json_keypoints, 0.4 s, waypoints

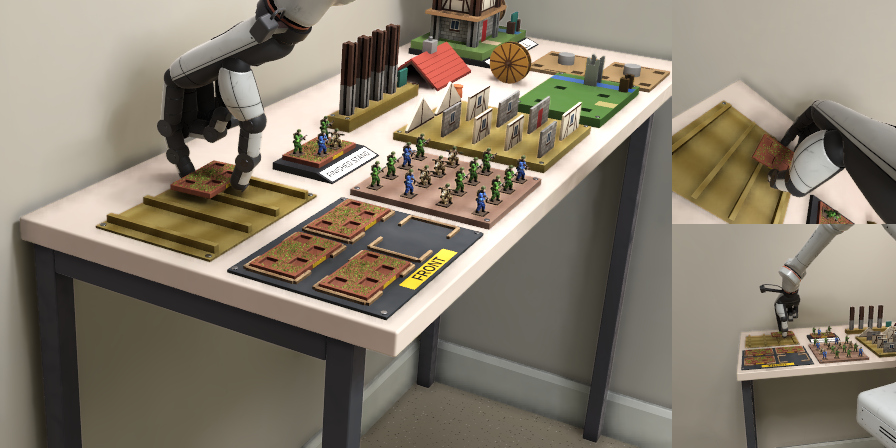R 819 75 26, -1 0 -100, 97 -23 -1, 31, tips 22 30 177, 22 102 178, 9 62 105, -14 57 94, -30 55 84. Camera 427 1264 501, 18 -90 -40, -98 -22 5
{"arm": {"points": [820.4, 74.5, 145.7, 794.3, 80.7, 26.0, 843.9, 68.9, 25.5], "thumb": [21.5, 29.7, 176.9], "index": [22.0, 102.3, 178.0], "middle": [8.8, 61.6, 105.0], "ring": [-13.9, 57.0, 94.1], "little": [-29.9, 55.5, 84.5]}}

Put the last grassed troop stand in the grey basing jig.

{"arm": {"points": [820.4, 74.6, 145.6, 801.8, 78.9, 25.8, 836.1, 70.6, 25.4], "thumb": [21.4, 38.3, 175.7], "index": [21.8, 95.5, 177.0], "middle": [8.8, 61.7, 98.3], "ring": [-13.8, 56.9, 88.2], "little": [-29.1, 56.5, 78.9]}}
